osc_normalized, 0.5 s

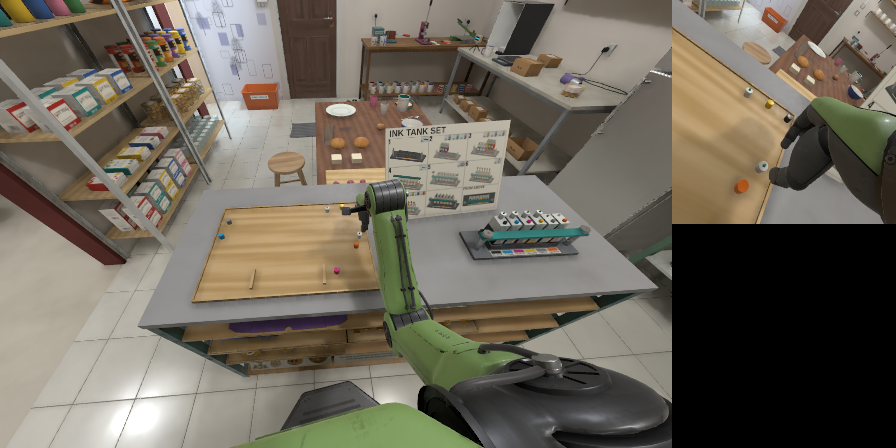R 554 -190 78, 0 -1 -100, 99 -12 0, 18, tips 15 24 124, 15 70 126, 7 44 74, -10 40 66. Base. Camera 127 -15 584, 65 -14 -75, -21 -98 0

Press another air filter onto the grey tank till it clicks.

[-0.003, 0.007, -0.079, 0.000, 0.000, 0.000, 0.61, 0.000, 0.000, 0.000, 0.000, 0.000, 0.000, 0.000, 0.000, 0.000, 0.000, 0.000, 0.000, 0.000, 0.000, 0.000]
